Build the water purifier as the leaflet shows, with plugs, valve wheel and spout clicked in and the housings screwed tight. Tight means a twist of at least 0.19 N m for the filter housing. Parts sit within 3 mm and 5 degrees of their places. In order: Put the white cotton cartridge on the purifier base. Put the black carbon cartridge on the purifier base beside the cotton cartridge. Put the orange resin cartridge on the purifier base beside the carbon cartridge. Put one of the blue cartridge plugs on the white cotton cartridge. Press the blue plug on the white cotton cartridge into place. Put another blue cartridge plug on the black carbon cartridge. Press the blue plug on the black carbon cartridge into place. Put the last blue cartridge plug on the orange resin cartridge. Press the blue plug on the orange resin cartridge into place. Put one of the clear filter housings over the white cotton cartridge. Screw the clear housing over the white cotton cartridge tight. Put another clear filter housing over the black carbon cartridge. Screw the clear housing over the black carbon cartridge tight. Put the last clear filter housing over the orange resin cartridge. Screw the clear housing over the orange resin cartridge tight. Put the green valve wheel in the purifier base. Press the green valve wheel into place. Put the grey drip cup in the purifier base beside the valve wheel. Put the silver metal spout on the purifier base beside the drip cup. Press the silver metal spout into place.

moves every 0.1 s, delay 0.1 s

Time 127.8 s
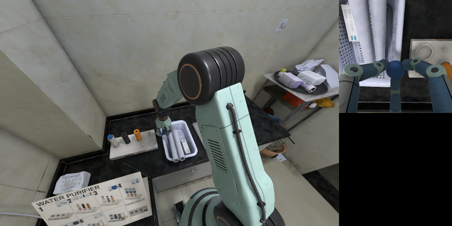C548 R488659354501600500403501526025t500480646i517510646m481510645e518532304 E484548

R439496501
R438495501
R438495501
R439496500
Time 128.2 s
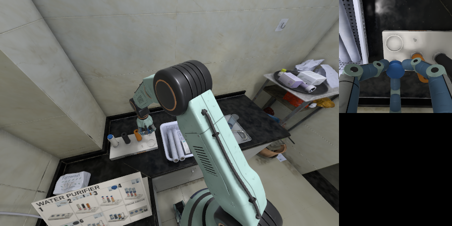C548 R460657354501600500403501526025t500480646i517510646m481510645e505540304 E484548

R439496500
R443496501
R449496501
R460497500
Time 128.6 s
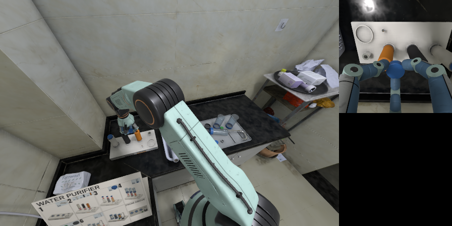C548 R434655355501600500403501526025t500480646i517510646m481510645e491552304 E484548

R473498500
R487499501501501501500i475483483m526484483
R497500501
R500499500500500501500
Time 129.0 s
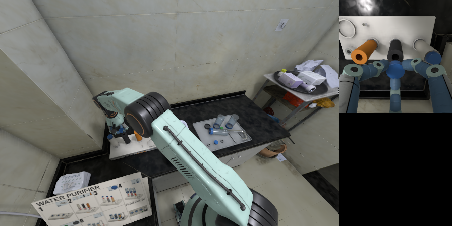C548 R422654355501600500403501526025t500480646i518510646m481510645e485561304 E484548

hold
hold
R501507501t500516492i481487489m519487489
R501514501t500515493i483488490m517488490
